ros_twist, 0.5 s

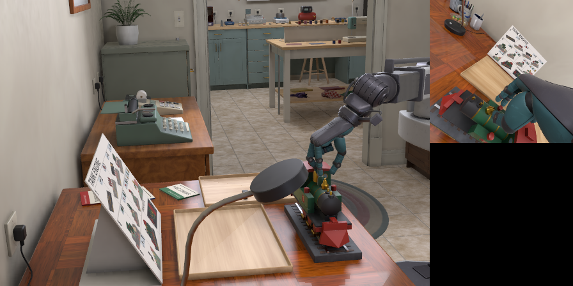R 637 414 195, 1 -4 -100, 99 -12 1, 19, tips 15 31 121, 23 65 123, 6 64 123, -8 29 67, -18 31 59. Base. Camera 1218 1713 659, -21 -94 -26, -97 23 -3

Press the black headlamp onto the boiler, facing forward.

twist: {linear: {x: 0.000, y: 0.001, z: 0.020}, angular: {x: 0.00, y: 0.00, z: 0.00}}
gripper: {position: 0.025}
thumb: {thumb_x: 0.000, thumb_y: 0.000, thumb_z: 0.000}
index: {index_x: 0.000, index_y: 0.000, index_z: 0.000}
middle: {middle_x: 0.000, middle_y: 0.000, middle_z: 0.000}
ring: {ring_x: 0.001, ring_y: 0.003, ring_z: 0.010}
little: {little_x: 0.000, little_y: 0.002, little_z: 0.004}
cmd_vel: {linear: {x: 0.000, y: 0.000}, angular: {z: 0.000}}
